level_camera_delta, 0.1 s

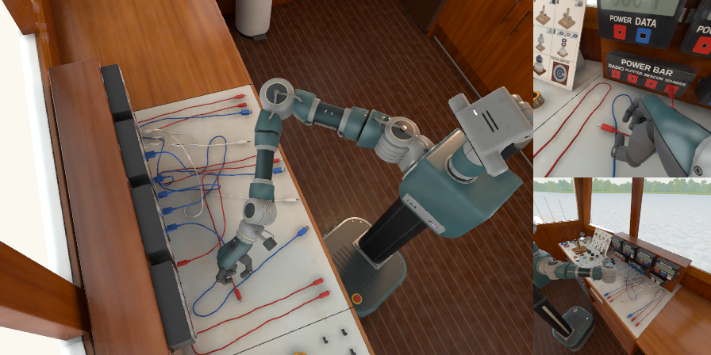R 8 1123 246, 18 86 -48, -91 -4 -41, 12, tips 18 28 106, 17 66 108, 6 43 74, -10 40 66, -22 39 59. Base. Camera 1985, 7 89 46, 100 -8 0

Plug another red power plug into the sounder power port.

R501504488500500500501t500500500i500500500m500500500r500500500l500500500 B500500500
